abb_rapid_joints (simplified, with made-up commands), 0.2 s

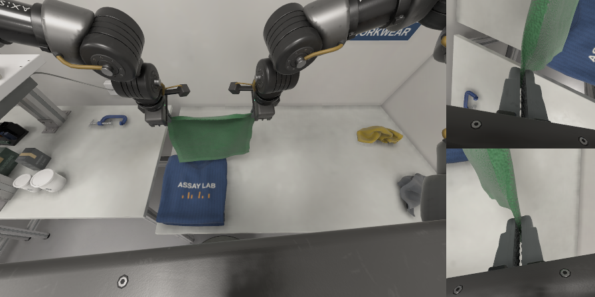R joints 118 20 -115 120 -68 -8 -82, 532 -149 1141, 41 0 -91, 91 0 41, 5. L joints 117 20 -113 120 -69 -8 97, 534 146 1141, 41 0 -91, -91 1 -41, 4. Torso joints 846. Base. Head -5 55. Camera 122 -5 1531, 57 -5 -82, -9 -100 0
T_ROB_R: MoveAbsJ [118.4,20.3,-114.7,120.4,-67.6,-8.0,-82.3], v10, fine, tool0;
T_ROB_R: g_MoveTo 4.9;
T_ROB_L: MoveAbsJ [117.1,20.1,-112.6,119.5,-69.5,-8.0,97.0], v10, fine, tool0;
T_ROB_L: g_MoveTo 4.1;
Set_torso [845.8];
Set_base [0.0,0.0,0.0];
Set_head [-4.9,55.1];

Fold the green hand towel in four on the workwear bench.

T_ROB_R: MoveAbsJ [118.4,20.4,-114.7,120.5,-67.6,-8.2,-82.3], v200, fine, tool0;
T_ROB_R: g_MoveTo 4.3;
T_ROB_L: MoveAbsJ [117.0,19.9,-112.6,119.4,-69.5,-8.1,97.3], v200, fine, tool0;
T_ROB_L: g_MoveTo 0.0;
Set_base [0.1,0.0,-3.3];
Set_head [-4.8,55.0];
